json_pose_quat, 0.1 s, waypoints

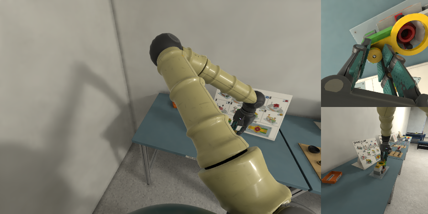R 412 -637 109, 0 0 -100, 99 14 0, 24. Base. Camera 130 -33 697, 71 -30 -63, -39 -92 0
{"arm": {"position": [0.412, -0.637, 0.109], "rotation": [0.001, -0.658, -0.753, 0.000], "gripper": 0.024}, "base": [0.000, 0.000, 0.000]}

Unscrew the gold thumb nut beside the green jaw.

{"arm": {"position": [0.412, -0.636, 0.109], "rotation": [0.001, -0.471, -0.882, 0.000], "gripper": 0.020}}
